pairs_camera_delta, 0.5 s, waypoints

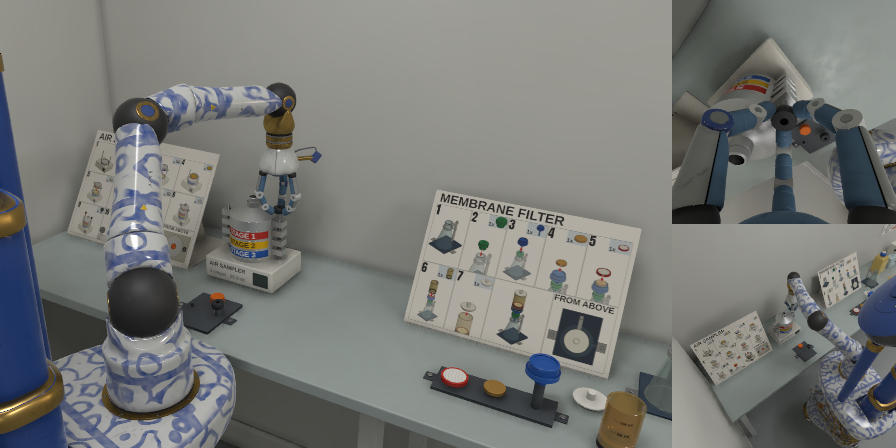R -132 -38 1428, -4 91 40, -12 40 -91, 21, tips 0 -18 146, 16 9 146, -17 9 146. Base. Camera 724, 4 -92 -39

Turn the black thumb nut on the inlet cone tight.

position x=+0 y=-1 z=-1 rotation rx=-0.7 ry=+28.2 rz=+12.3 grip=+4 thumb thumb_x=+0 thumb_y=-3 thumb_z=+1 index index_x=+2 index_y=+1 index_z=+0 middle middle_x=-1 middle_y=+0 middle_z=+0 | base forward=+0 left=+0 turn_left=+0.0
